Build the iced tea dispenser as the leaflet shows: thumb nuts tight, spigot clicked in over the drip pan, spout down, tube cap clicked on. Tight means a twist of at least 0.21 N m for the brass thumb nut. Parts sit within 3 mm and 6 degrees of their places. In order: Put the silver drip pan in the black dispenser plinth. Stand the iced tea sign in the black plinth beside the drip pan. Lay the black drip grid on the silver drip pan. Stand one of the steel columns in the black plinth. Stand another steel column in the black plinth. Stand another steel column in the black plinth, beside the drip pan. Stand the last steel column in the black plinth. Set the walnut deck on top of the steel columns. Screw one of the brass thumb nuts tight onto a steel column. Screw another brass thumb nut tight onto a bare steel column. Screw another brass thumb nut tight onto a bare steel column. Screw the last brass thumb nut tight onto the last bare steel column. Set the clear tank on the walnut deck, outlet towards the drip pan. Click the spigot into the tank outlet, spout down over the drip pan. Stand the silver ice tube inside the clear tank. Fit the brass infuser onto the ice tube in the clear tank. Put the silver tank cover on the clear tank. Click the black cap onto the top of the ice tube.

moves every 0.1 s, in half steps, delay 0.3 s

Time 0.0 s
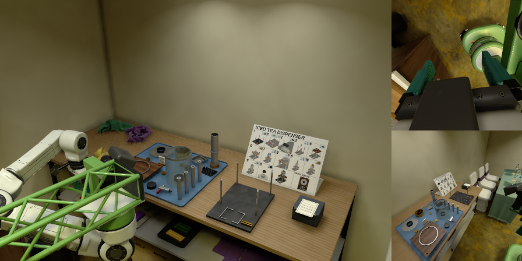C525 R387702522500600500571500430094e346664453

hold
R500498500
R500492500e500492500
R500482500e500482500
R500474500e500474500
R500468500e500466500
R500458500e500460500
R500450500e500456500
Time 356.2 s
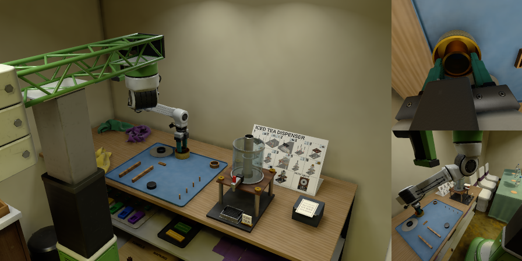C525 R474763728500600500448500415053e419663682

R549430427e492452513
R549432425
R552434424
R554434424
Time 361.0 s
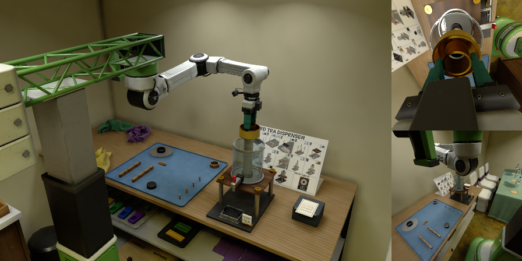C525 R558670606500600500448500415053e503611666

R500510500
R500504500
hold
hold
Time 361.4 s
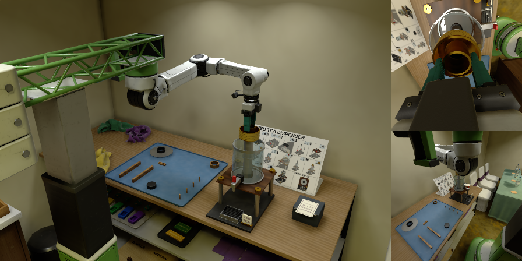C525 R558672606500600500448500415053e503612667

hold
R500518498
R500542498
R500568500
R500582500e506546501
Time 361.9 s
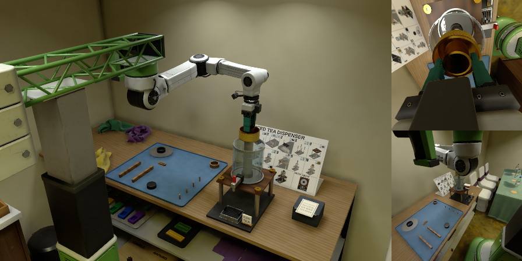C525 R558672606500600500448500415053e503612667

R498582500e504542500
R498570500e504536498
R500548500e500526502
R500530500
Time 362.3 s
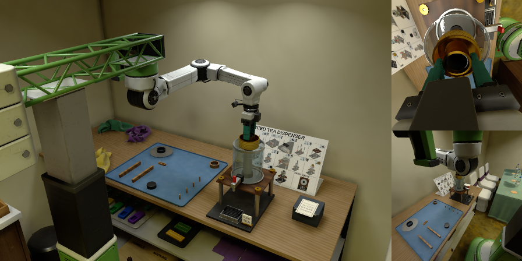C525 R559685606500600500448500415053e504619667

R498514500
hold
hold
R500502500498500500510
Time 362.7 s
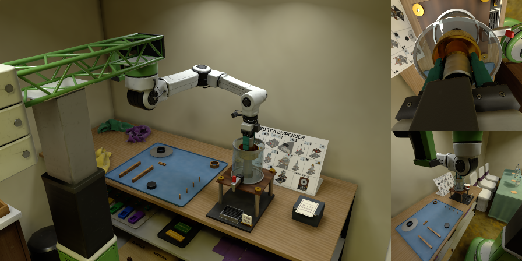C525 R558697606500600500448500415053e504625667

R500502500498500500507
hold
hold
hold
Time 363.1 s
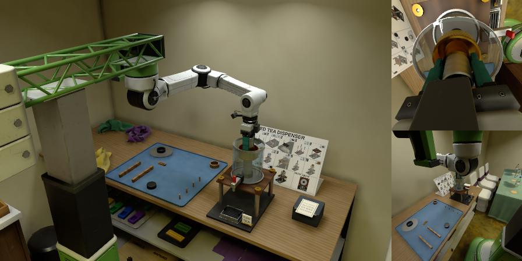C525 R558697606500600500448500415053e504626667

hold
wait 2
R500476500
R500450500
R500420500e498452498
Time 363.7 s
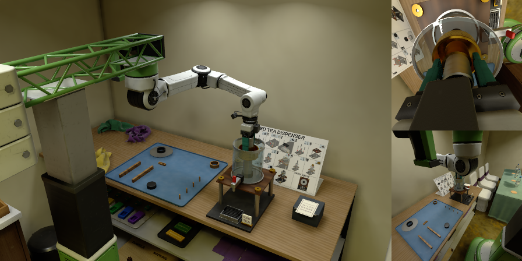C525 R558697606500600500448500415060e504626667

R496406503502500500511e492444503
R475420527e469454522
R453452553e442472545
R437492571e424492557
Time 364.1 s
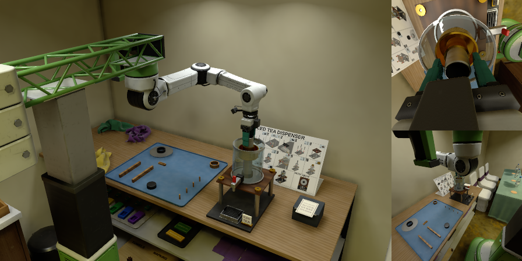C525 R558688606500600500448500415060e503621667

R432522576e416512560
R430540578e410520558
R430546578e409526551
R432548576e408526545
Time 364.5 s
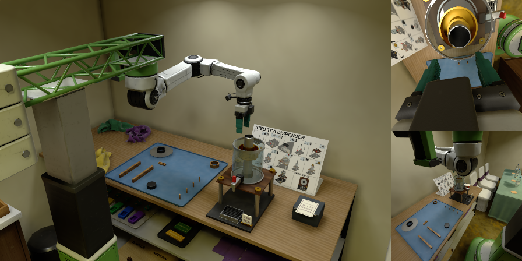C525 R550677615500600500448500415071e493614675

R432548574e407524539
R432550574e403524533
R434550577e402522526
R432550576e401524520
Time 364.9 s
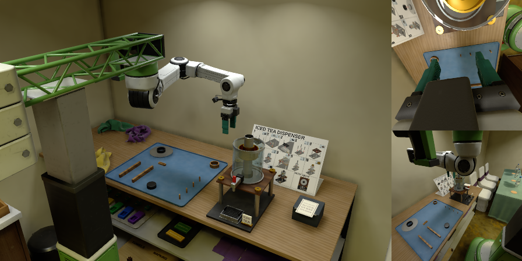C525 R536686631500600500448500415071e474619686

R432548576e402522514
R432548576e402520510
R434548577
R432550576
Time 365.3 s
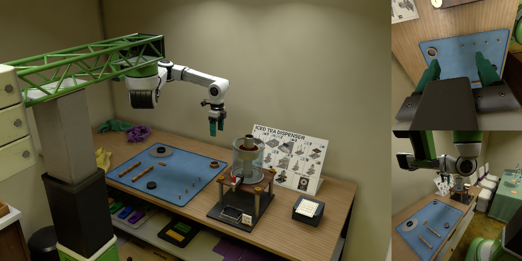C525 R522697647500600500448500415071e453624691

R432548576e404536490
R432548574e401550484
R432550574e406568474
R434550577e417558472
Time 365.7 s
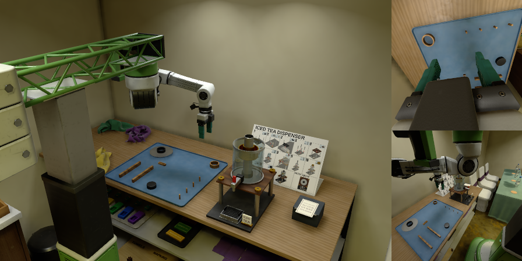C525 R507707663500600500448500415071e432629692

R434548577e429534473
R432548576e440514477
R432548576
R432548574
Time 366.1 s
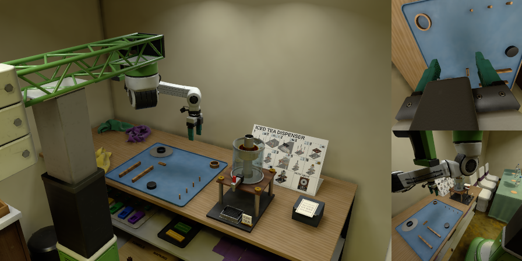C525 R493718679500600500448500415071e413641687

R434548575
R434550575
R432548576e476518483
R432548576e480514485
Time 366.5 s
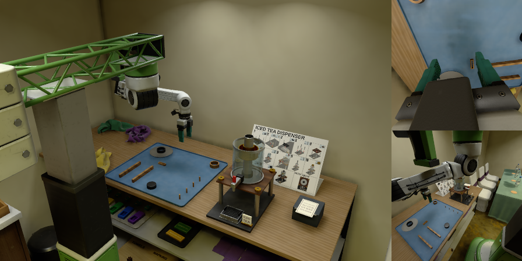C525 R479728694500600500448500415071e401644682

R432548576
R432550576
R434548577
R434550575
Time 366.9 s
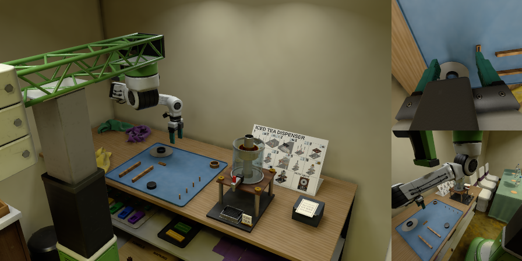C525 R465738710500600500448500415071e396648678

R436550575
R441550567e524530501
R449546558e528524503
R465536542
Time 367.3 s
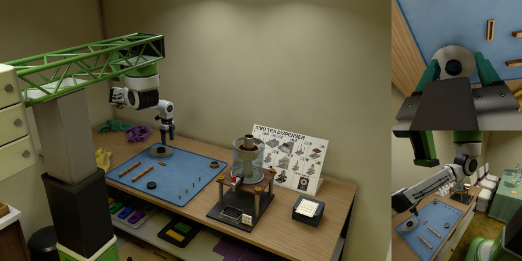C525 R451749726500600499448499415071e396655676

R481524524
R493514511
R497506506
R500502504
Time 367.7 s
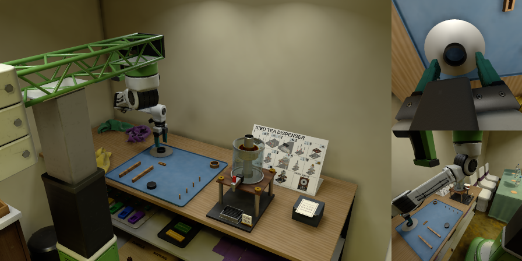C525 R440759738500600499448499415071e401661676

hold
R500500500
hold
hold
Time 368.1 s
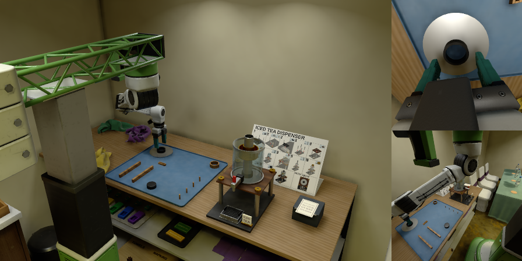C525 R438761739500600500448500415071e403663676

R502522498500502500500
R502544498
R502552498
R500540502
R500524500
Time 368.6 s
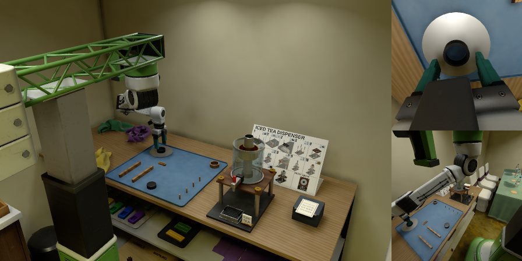C525 R439764739500600500447500415071e403664676

hold
hold
R500498500500500500460
R500498500500500500460
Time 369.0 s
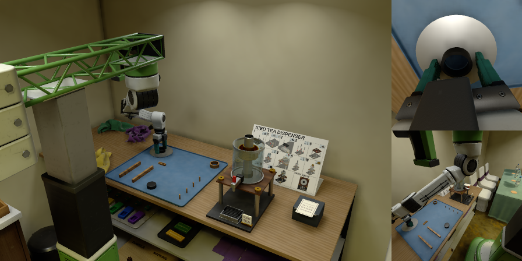C525 R439771739500600500447500415071e409670675

R500498500500500500460
hold
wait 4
R500500500500500500460
R500500500500500500490
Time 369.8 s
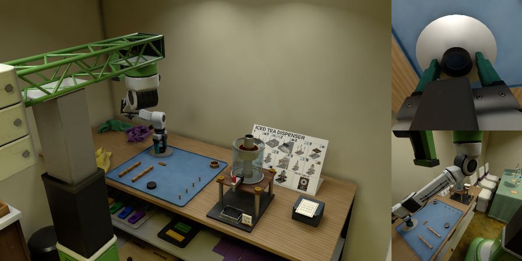C525 R439771739500600500447500415067e409670675

R500500500500500500490
R500500500500500500490
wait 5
R507478495
R518456488
R533432476e461452507
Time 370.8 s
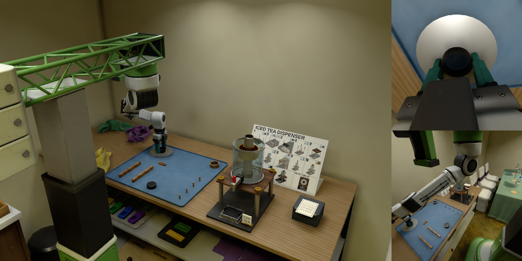C525 R439771739500600500447500415056e409670675

R549420462e463446510
R558414453e465440508
R563414449
R563414449
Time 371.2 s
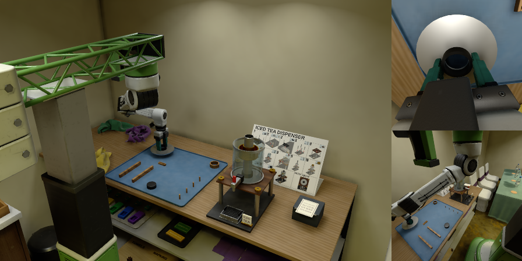C525 R442763737500600500447500415056e404665676

R565414449
R565416449e504452517
R565416449e508450517
R564414451e512448518
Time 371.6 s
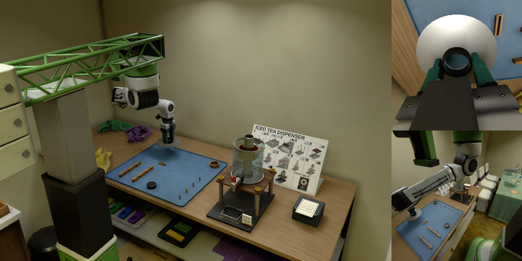C525 R455746727500600500447500415056e398653678

R565416449e516458516
R567416450e519482512
R567416450e525488513
R564416451e529492514
